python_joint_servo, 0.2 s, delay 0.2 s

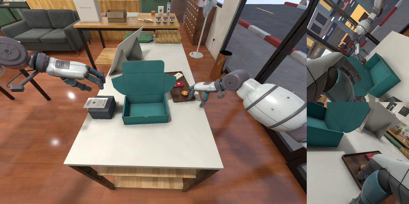R joints 65 54 -40 103 68 -60 -9, 740 -271 825, 3 2 -100, 74 67 3, 70, tips 22 20 157, 29 106 159, 6 115 155. L joints 84 76 -53 117 116 -49 -61, 638 263 1026, 34 -22 -91, -8 96 -26, 40, tips 22 -28 153, 30 -88 155, 6 -88 154. Torso joints 421. Base. Head 0 47. Camera 221 0 1373, 68 0 -73, 0 -100 0
right.servo_j([1.143, 0.942, -0.705, 1.792, 1.195, -1.039, -0.164])
right.gripper.move(0.070)
right.move_thumb(0.022, 0.020, 0.157)
right.move_index(0.029, 0.106, 0.159)
right.move_middle(0.006, 0.115, 0.155)
left.servo_j([1.473, 1.330, -0.932, 2.046, 2.021, -0.860, -1.071])
left.gripper.move(0.040)
left.move_thumb(0.022, -0.028, 0.153)
left.move_index(0.030, -0.088, 0.155)
left.move_middle(0.006, -0.088, 0.154)
torso.move(0.421)
base.move(0.000, 0.000, 0.000)
head.move(-0.002, 0.822)

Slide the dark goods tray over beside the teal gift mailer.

right.servo_j([1.036, 1.051, -0.674, 1.953, 1.198, -0.999, -0.095])
right.gripper.move(0.068)
right.move_thumb(0.022, 0.021, 0.157)
right.move_index(0.029, 0.107, 0.159)
left.servo_j([1.474, 1.330, -0.932, 2.046, 2.019, -0.861, -1.069])
left.gripper.move(0.039)
head.move(-0.004, 0.821)
